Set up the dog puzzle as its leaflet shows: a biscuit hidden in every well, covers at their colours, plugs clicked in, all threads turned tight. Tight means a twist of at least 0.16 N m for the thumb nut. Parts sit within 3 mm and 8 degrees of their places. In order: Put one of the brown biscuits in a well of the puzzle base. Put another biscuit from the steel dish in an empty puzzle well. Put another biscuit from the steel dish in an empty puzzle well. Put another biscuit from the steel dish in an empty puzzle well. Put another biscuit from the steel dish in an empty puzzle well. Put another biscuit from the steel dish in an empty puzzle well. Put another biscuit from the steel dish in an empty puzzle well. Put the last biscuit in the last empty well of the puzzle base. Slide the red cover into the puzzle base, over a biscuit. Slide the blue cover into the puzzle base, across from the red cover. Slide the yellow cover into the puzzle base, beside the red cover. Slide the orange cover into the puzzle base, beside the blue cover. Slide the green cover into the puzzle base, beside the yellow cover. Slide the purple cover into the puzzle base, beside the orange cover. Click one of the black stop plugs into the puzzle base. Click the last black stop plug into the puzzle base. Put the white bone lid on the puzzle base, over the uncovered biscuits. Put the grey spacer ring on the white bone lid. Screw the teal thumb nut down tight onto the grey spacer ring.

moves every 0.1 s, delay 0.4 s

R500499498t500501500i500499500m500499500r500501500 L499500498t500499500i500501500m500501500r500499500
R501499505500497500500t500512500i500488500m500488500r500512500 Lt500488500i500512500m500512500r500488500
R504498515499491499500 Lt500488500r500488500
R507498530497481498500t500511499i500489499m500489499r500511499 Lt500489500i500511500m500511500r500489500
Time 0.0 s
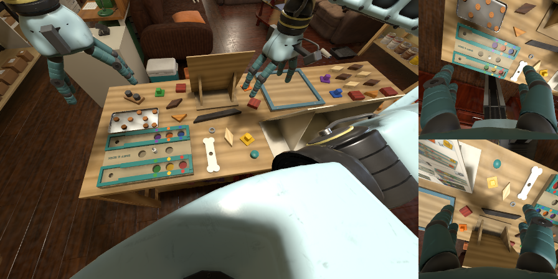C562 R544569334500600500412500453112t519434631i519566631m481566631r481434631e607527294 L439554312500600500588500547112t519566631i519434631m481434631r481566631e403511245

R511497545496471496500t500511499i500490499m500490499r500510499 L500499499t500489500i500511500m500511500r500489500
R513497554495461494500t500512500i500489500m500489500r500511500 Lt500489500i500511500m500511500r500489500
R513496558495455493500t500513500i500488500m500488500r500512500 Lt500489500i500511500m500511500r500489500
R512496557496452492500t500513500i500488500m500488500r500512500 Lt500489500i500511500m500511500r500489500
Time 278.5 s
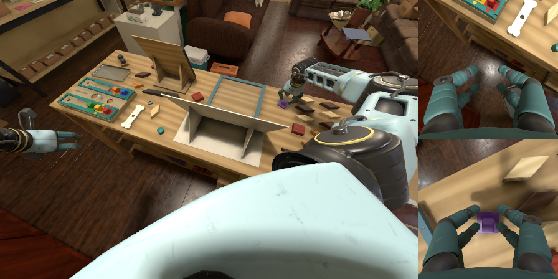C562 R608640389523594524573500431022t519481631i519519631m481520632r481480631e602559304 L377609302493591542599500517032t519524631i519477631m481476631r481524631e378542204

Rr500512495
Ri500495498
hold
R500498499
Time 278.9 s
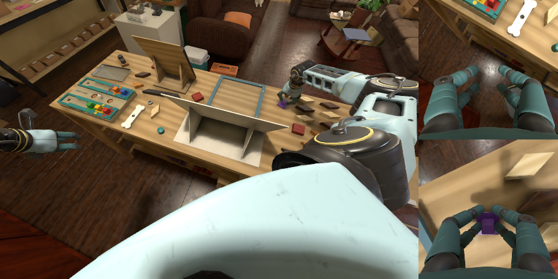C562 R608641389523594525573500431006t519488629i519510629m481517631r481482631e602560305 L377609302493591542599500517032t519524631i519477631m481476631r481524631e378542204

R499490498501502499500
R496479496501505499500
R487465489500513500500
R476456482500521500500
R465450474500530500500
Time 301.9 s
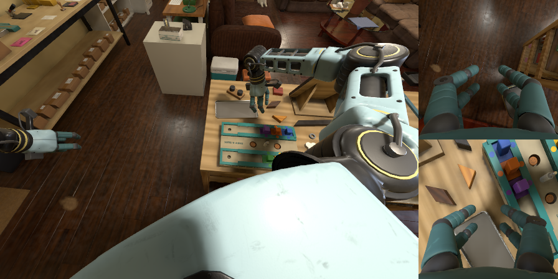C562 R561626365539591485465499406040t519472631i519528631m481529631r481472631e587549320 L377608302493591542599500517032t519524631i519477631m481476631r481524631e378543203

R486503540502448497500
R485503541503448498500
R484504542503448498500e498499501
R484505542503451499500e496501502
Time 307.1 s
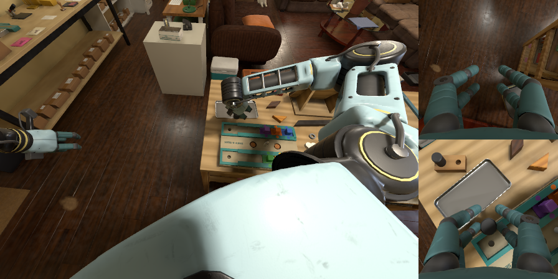C562 R534624347533586538573501432022t519481632i519519631m481522632r481479632e586550320 L377609302493591542599500517032t519524631i519477631m481476631r481524631e378543204

R488508437499513499500m500488496r500511496e458515513
R491510453499509499500r500512496e462509510
R495512468499506500500m500488496e472506506
R498510482r500513496
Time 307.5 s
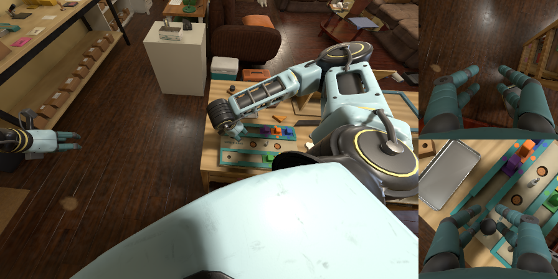C562 R529626321540587530557502418022t519481632i519519631m481522632r481478632e574554326 L377609302493591542599500517032t519524631i519477631m481476631r481524631e378543204

R500506491499502500500m500487496
hold
Rm500486496r500514496
Rr500515495
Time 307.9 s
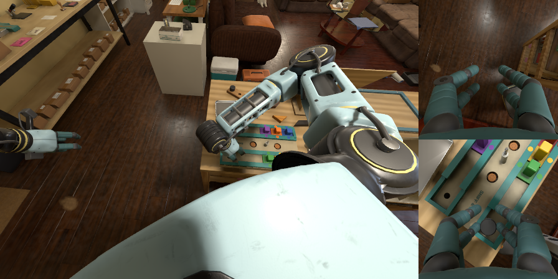C562 R526629306544586526549501413022t519481632i519519631m481521631r481478631e564557328 L377609302493591542599500517032t519524631i519477631m481476631r481524631e379543204

Rm500486495
Rm500485495
Rr500516495
hold
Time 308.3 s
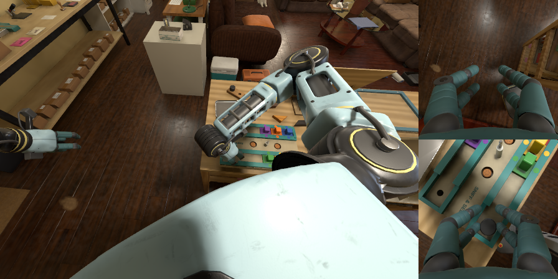C562 R526630304544586524548501412022t519481632i519519631m481521631r481478631e563557328 L377608302493591542599500517032t519524631i519477631m481476631r481524631e378543204

Rm500484495r500517495
Rr500517494
Rr500518494
R501501500m500483495
R500505501499500500500m500483494
R500507502m500482494r500519494
R501508501
R501507500m500481493r500519493
R501507499
R501506499r500520493
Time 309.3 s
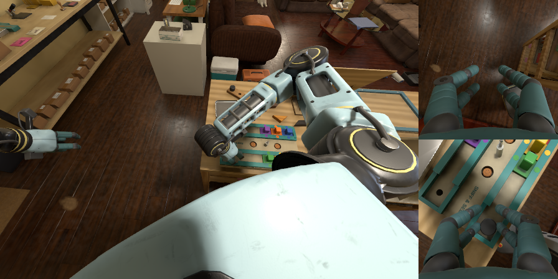C562 R525631305544586524547500412022t519481632i519519631m481521632r481479631e563558328 L377608302493591542599500517032t519524631i519477631m481476631r481524631e378543204

R501506499m500480493
R501506500r500520492
R501507500r500521492
R502508500
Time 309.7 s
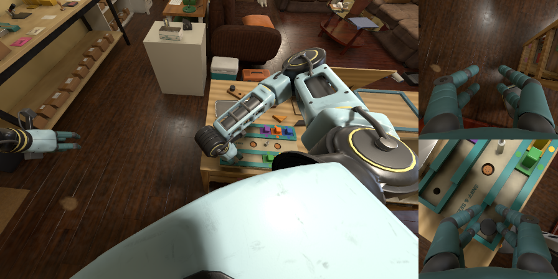C562 R525633305544587524548500412022t519481632i519519631m481521631r481479632e563559328 L377608302493590542599500517032t519524631i519477631m481476631r481524631e378543204

R502508500m500479492r500521492
R503508500r500521492
Rm500478492
R501503499r500522492
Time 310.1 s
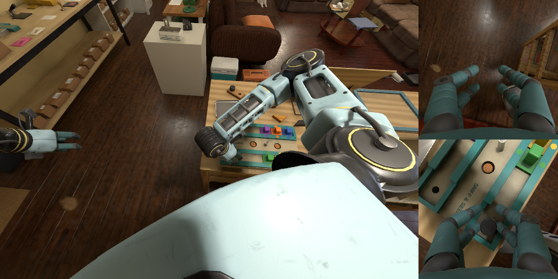C562 R525634305544587524548500412022t519481632i519519631m481521631r481480631e563559328 L377609302493590542599500517032t519524631i519477631m481476631r481524631e378543204

R501500499m500477492
R501498499500500500500
R501497499
R501497499m500476491r500523491
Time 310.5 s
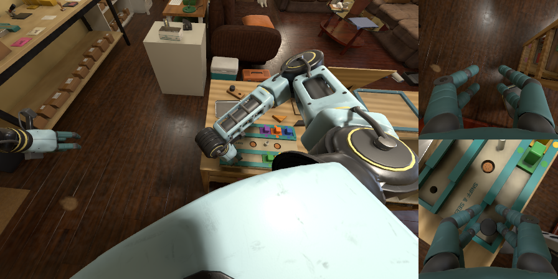C562 R525635305544587524548500412022t519481632i519519631m481521631r481479631e562559328 L377608302493590542599500517032t519524631i519477631m481476631r481524631e378543204

hold
Rr500524491
hold
Rm500475490
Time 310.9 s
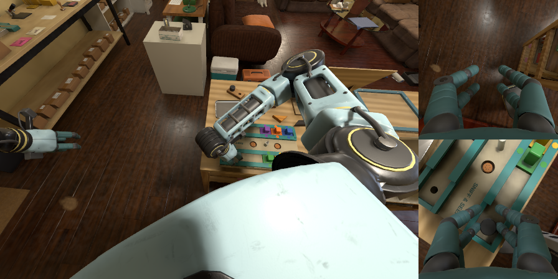C562 R526634305544587523548500412022t519481632i519519631m481521632r481479631e563559328 L377608302493591542599500517032t519524631i519477631m481476631r481524631e378543204

Rr500525490
Rt500494499i500505500m500480491r500520491
Rt500491500i500509500m500484493r500515493
R500499499t500492500m500486493r500514493
Rm500487493r500513493
Rm500488494r500512494
Rm500489495r500511495
R500498499m500490495r500510496
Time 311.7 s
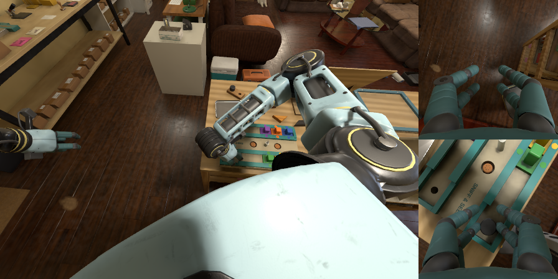C562 R526634305544587524548500412034t519475631i519525631m481521631r481479631e563559328 L377608302493591542599500517032t519524631i519477631m481476631r481524631e378543203

Rm500491496r500508497
Rm500492497r500507497
Rm500493498r500506498
Rm500494498r500505498
Rm500495499r500504499
